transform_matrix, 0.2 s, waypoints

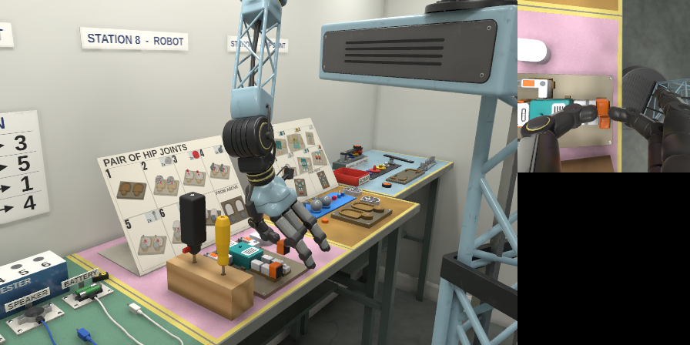R 409 154 87, 5 -34 -94, -92 -38 9, 15, tips 0 -22 158, 30 94 177, 0 17 160, -30 94 176. Camera -384 599 510, 87 -42 -27, -43 -90 1
matrix: 0.384 -0.922 0.046 0.409 -0.861 -0.376 -0.344 0.154 0.334 0.093 -0.938 0.087; gripper: 0.015; thumb: 0.000 -0.022 0.158; index: 0.030 0.094 0.177; middle: 0.000 0.017 0.160; ring: -0.030 0.094 0.176

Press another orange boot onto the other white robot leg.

matrix: 0.388 -0.921 0.041 0.401 -0.860 -0.378 -0.343 0.151 0.331 0.098 -0.938 0.079; gripper: 0.001; thumb: 0.000 -0.012 0.153; middle: 0.000 0.000 0.151
